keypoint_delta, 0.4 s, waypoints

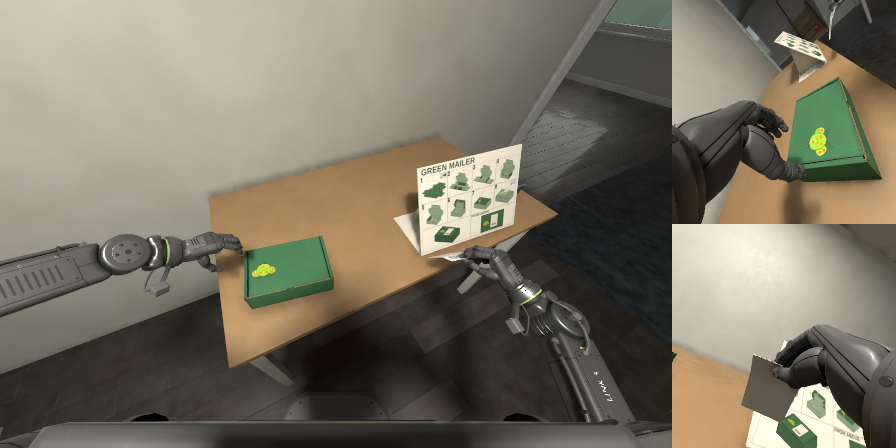R 325 481 308, -57 52 64, -11 -82 56, 0, tips 14 36 104, 20 44 105, 7 43 104, -9 36 47, -18 35 42. L -272 490 306, 20 97 17, -74 26 -62, 50, tips 13 -7 105, 18 -70 105, 3 -70 105, -11 -70 102, -22 -68 93. Base. Head 0 49. Camera 663, 0 75 66, 100 0 0

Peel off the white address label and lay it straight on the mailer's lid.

R391491509496493505498492505t504530482i496484491m497485490r500500500l501499501 L500500500509497508490503492t500494500i500508500m500508500r500508500l499493498 B500500500 E500500
